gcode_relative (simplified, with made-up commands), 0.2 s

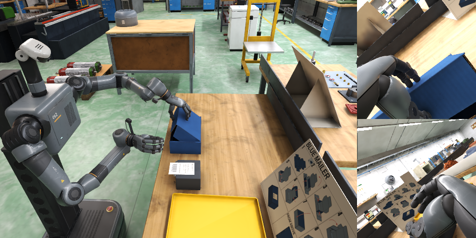R 575 -35 168, 98 17 -9, 18 -95 26, 26, tips 17 26 123, 25 68 125, 6 68 124, -15 68 121. L 652 189 157, 9 1 -100, -100 2 -9, 59, tips 17 -9 123, 27 -85 124, 6 -86 125, -16 -85 121. Base. Camera 740 -913 843, -7 84 -53, 100 6 -4

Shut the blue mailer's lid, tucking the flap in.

T1 G91 G1 X0.2 Y-2.6 Z-0.1
T2 G91 G1 X-3.2 Y-0.1 Z-7.2 A0.0 B-2.9 C0.0 S45.0
T2 M100 (middle) 0.0 1.2 0.3
